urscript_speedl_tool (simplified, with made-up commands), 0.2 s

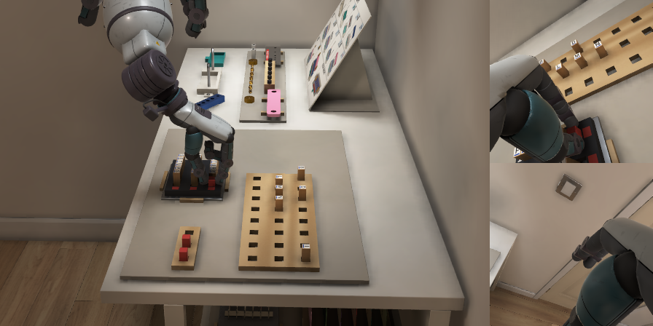R -132 246 900, 0 100 0, 98 0 -21, 119, tips 21 -14 152, 30 130 154, 6 130 155. L -75 715 1356, 1 100 1, -99 1 -10, 2, tips 21 -42 153, 24 -73 155, 9 -56 79. Camera 768, 0 45 89, 100 1 0

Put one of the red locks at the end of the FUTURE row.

right: speedl(in_tool([0.000, 0.000, 0.000, 0.00, 0.00, 0.00]), a=5)
right: rq_move(0)
right: set_thumb([0.000, 0.000, 0.000])
right: set_index([0.000, 0.000, 0.000])
right: set_middle([0.000, 0.000, 0.000])
left: speedl(in_tool([0.000, 0.000, 0.000, 0.00, 0.00, 0.00]), a=5)
left: rq_move(249)
left: set_thumb([-0.005, 0.030, 0.007])
left: set_index([-0.003, -0.028, 0.008])
left: set_middle([0.000, 0.000, 0.000])
